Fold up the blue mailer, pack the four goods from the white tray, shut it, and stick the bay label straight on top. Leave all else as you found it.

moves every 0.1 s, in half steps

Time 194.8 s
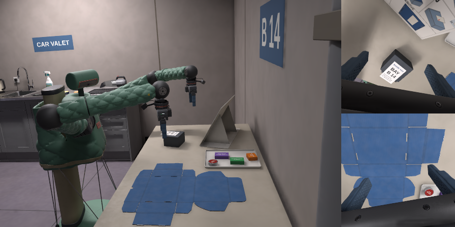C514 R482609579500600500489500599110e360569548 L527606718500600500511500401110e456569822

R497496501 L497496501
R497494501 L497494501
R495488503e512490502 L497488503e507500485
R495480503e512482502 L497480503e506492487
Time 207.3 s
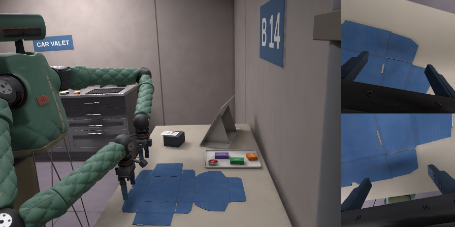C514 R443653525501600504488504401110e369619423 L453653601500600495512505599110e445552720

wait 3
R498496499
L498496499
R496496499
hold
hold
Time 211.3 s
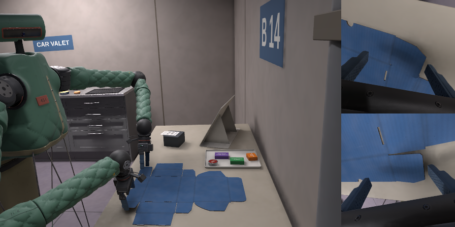C514 R443662525504594535489535407110e353621417 L452662601496594465512535593110e434559731

R501508503531500496500 L501506496467500504500e464518532
R502492511528500497488 L498492489472500503488
R502482518522502497500 L496482480480500504500
R499478523513500498466 L495480477487500502466
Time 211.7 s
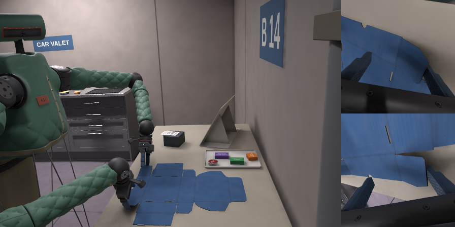C514 R444661528507586551489552415088e346621416 L452661598493586449511551585088e428561737

R499466521 L495468477
R502458520503500499473 L494458481498500499473
R502464530 L493462470
R502478543500500500471 L491478457500500500471
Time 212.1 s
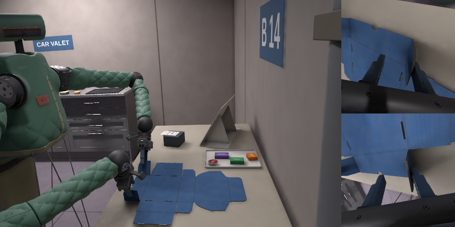C514 R444654533507585553490553416040e349622417 L452654592494585447511553584040e429560736

R504498552 L492498449
R505516554500500500495 L493516445500500500495e545520448
R505528554 L491528444
R504534550 L490532448
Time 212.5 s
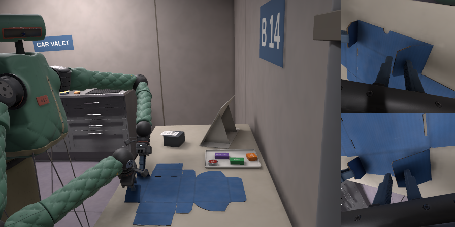C514 R446658545506585553489553416024e355628424 L450658581493585448511553584024e437564727

R503536541 L491538459
R500538532 L493538470
R499530515 L494528485
R497514508 L496512492
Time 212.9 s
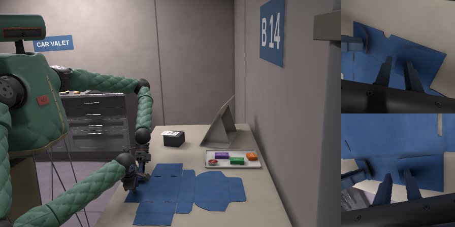C514 R446665550507585553489553416024e357633430 L450665576494585448511553584024e441570721

R499466502496500501500e520498509 L501468498504500499500
R506420500491500501515e546486507 L506422500509500499515
R525404494483500501500e575474510 L525402500516500497500
R546416484478500503526 L546414503522500497528
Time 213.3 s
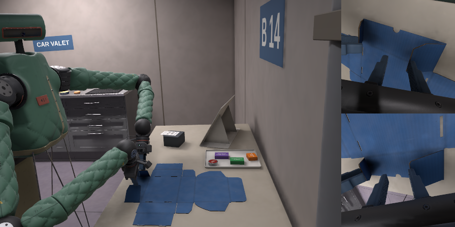C514 R450651549506589545489545412050e365630431 L453651576495589455511546588050e443562720

R565440465475500504500 L571440515526500498500
R575464447473500504520 L586466533526500498520
R578482431473500504500 L592482546527500496500e523454476
R579490428474500502514 L593490550527500496515
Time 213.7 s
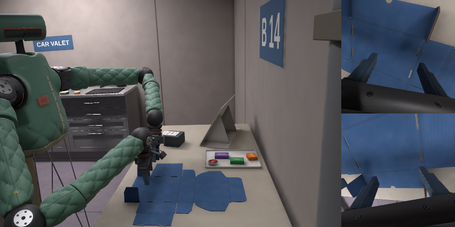C514 R466645538503596528488528405089e381622431 L472645583497596472512528595089e448551715

R581498430476500502500 L594498546527500496500
R585506436476500502509 L598506541522500497508
R586518445480500502500 L597520531518500498500e528494455
R592526453483500501508 L601528526518500498509
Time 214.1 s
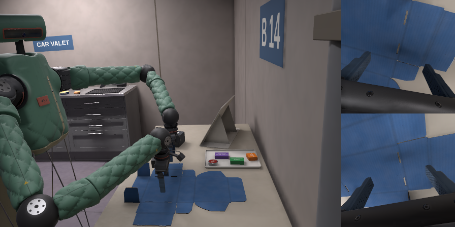C514 R485647525501599513488513402110e391614433 L493647591498599487512513598110e452547710

R593530455485500501500 L601530519516500497500
R586528457485500499500 L593528519514500496500
R553516474 L559516512509500497500
R518504491496500499500
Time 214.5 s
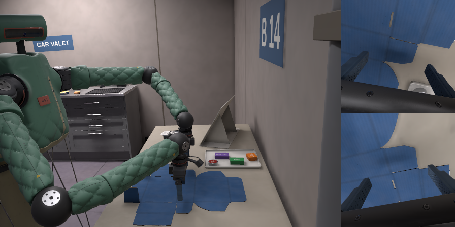C514 R500653517500600505488505401110e400611437 L509653594499600496512505599110e457548701

hold
hold
hold
L500500500
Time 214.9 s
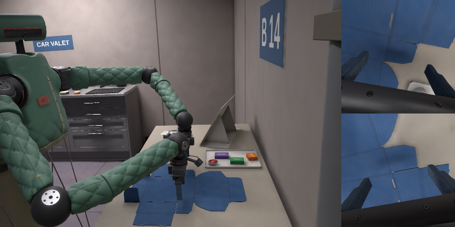C514 R499652518500600504488504401110e400611438 L508652594500600496512504599110e457548701

R502500501 L502502501
hold
R497498501 L498498499
hold
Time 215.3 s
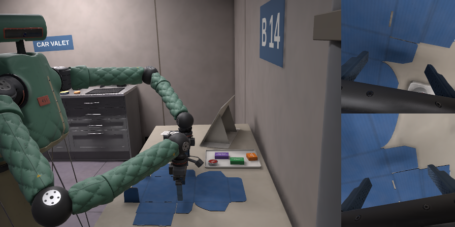C514 R500653518500600504488504401110e400611438 L509653594499600496512504599110e457548701

hold
hold
R500540500 L498540499e511524474
R502580501 L500580500
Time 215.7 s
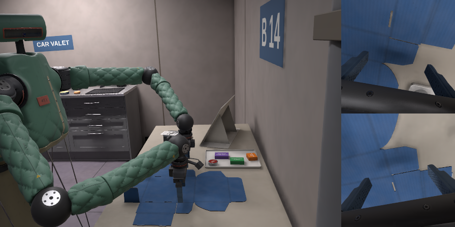C514 R500655518501600504488504401110e400612438 L509655594500600496512504599110e457549700

R502586501 L498586499
R502556501 L499558497
R499532504e499518521 L497532495
R496512507 L496512492
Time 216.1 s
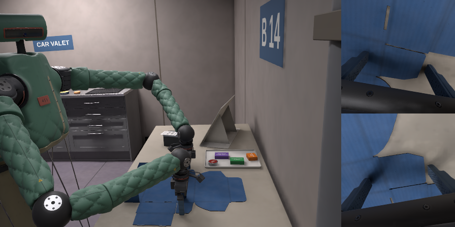C514 R500670518500600504488504401110e397617441 L509670593499600496512504599110e458557697

R499502510 L495500490
R499500510 L495500490
R501498509 L498500489
R501498509 L499498489
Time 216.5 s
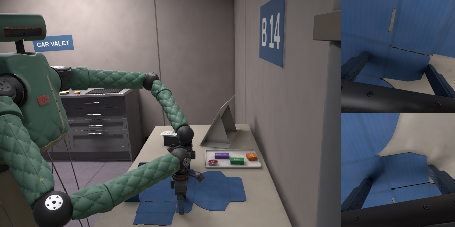C514 R500670520500600504488504401110e398617442 L509671592500600497512503599110e459557695

R500494506 L499496491
R499490508 L497490491
R499482508 L497482491
R499476510 L497474491
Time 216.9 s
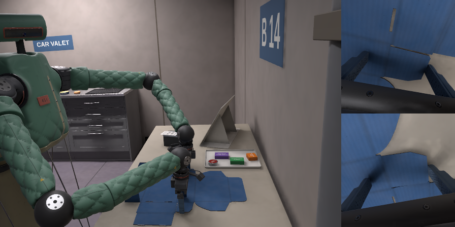C514 R500669520500600503487503401110e399617442 L509669591500600497512503599110e459557695

R497470514 L496470488
R499468516 L494468485e506492489
R499466521 L494466481
R501466523 L495466477
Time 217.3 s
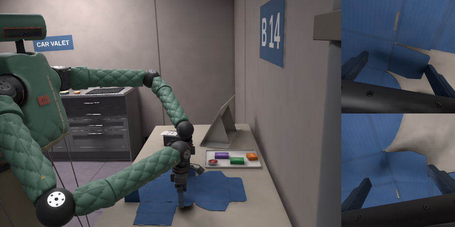C514 R501663521500600502487502401110e400615442 L509664590500600497512503599110e459553695

R499468527 L494468473
R501472523507498498500 L495472477494500500500
R497478501520498496500 L496478499480500502500
R494488475533500496500 L500488525467500504500
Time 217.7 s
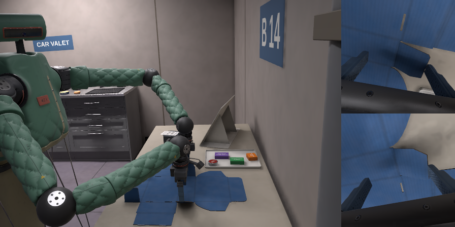C514 R501658523501599510488510401110e401614442 L509658588499600490512510599110e459551697

R493508464537500496500 L501508536463500504500
R494524473535500495500 L501524530463500504500e463550553
R496530486534500494500 L499530516465500503500
R498522493534500494500 L500522506467500504500
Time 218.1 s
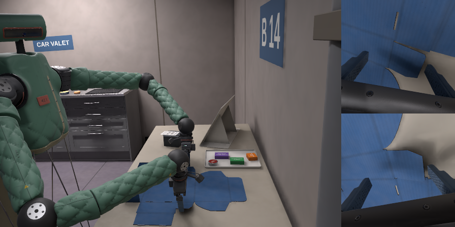C514 R500662518504595532489532406110e389619436 L509662593496595468511533594110e450560711

R499506504531500496500 L497506495469500504500
R499492510528500497488 L498490489472500503488
R500482519522500497500 L498480482478500501500
R501478523513500498466 L495478477487500502470
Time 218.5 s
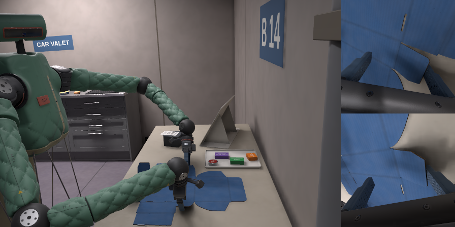C514 R500661521506586551490551415088e384623435 L509661591494586449510551585088e445567716

R501466523506500500500 L495466477494500500500e508500488
R501458522502500501473 L494458479496500499473e513488485
R501462528 L495460471
R502476543501500498471 L491476457500500500471
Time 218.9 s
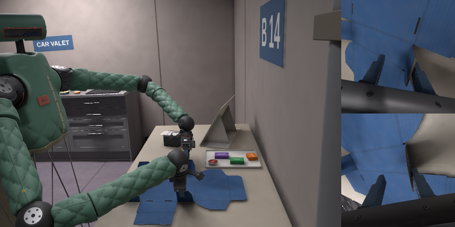C514 R501654526506585552490553416039e386623437 L508654585494585447510553584040e446564716

R504498552 L491498446
R506516553500500500495 L491514444500500500495
R506528553 L493528447
R504534550 L492534449e528526442
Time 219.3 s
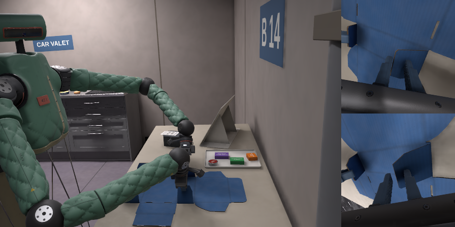C514 R502657536506585552490553416024e390625443 L507657576494585447510553584024e450567708

R501538540 L491538457
R501536530 L493536470
R498530518 L495530484
R497512508 L496512492
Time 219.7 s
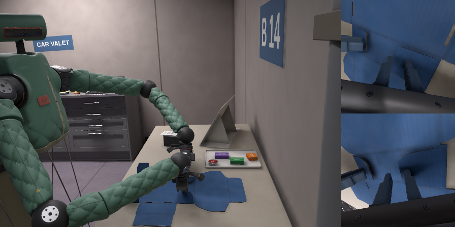C514 R503665543506585552490553416024e391629449 L506666569494585447511553584024e453571701

R498464499496500501500 L496464499504500499500
R499420497492500506505 L492416504510500495504e513448500
R501400490487500515500 L481396513514498484500e510422514
R501412485483498524504 L466408525517498474507e499426527
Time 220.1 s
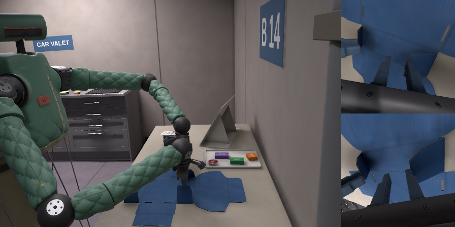C514 R503651542500589546486545412031e397623447 L504650571501589454514546588031e454560704

R501442484485496527500 L455440527515496469500e493448527
R504464482487496525500 L453466526511494466500
R502486482490494524500 L452490524508492463500
R503494480490494522500 L452500522506490462500
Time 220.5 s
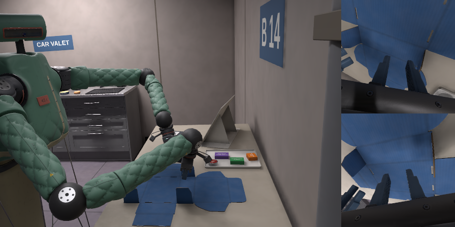C514 R504645539484591538482536408031e407615450 L495644576523589461519535592031e450552712

R503498480490494522500 L449504519506490462500
R502498482491494520504 L451504519506492464504
R501498484491494520500e540468524 L451502519506492462500
R502498482489494520505e544454515 L451502521506490462500
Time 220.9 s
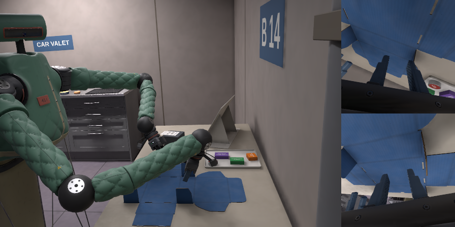C514 R505645535466589530481525405036e414610453 L484646581552579468521525595035e446560717

R503496480489494520500e547444512 L449502519505490461500
R503498480491494520500e546444513 L449502519505492461503
R503496480491494520500e546446520 L451500519506492462500
R502496482491494520503e545448524 L451500521506490462500
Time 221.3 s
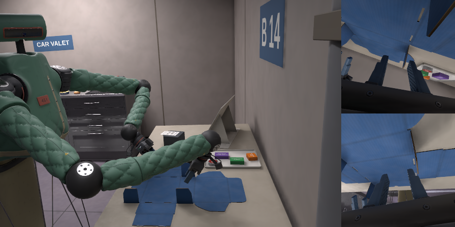C514 R506645531452585522483516403039e421599454 L474646586573563475520515597038e442571719

R502496482491494520500e545452530 L449498521507490460500
R502496482491494520500e544454534 L447498520506490462500
R502496482491494520500e542454537 L449498519506490462500
R503496480489494520503e543456542 L449500521506490462504
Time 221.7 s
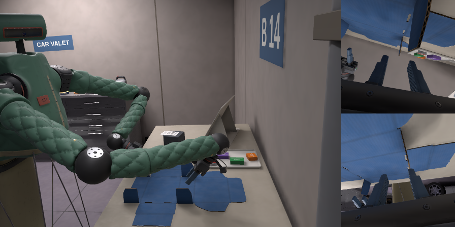C514 R507645527438577515485507401042e429588457 L463646590589541483516506599038e439582716

R503496480489494520500e542458546 L445498519506492462500
R501496484492494518500e541464548 L447496518506492464500
R500496487494496513500e527476539 L466496512504494476500
hold
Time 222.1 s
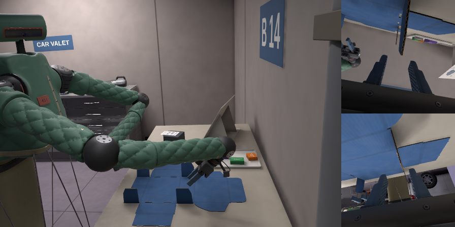C514 R508645524430571508488500401042e435580462 L455646594597523488512500599042e438592713

R498496499500500500500
R498498499 L497500497500500500500
hold
L498498499
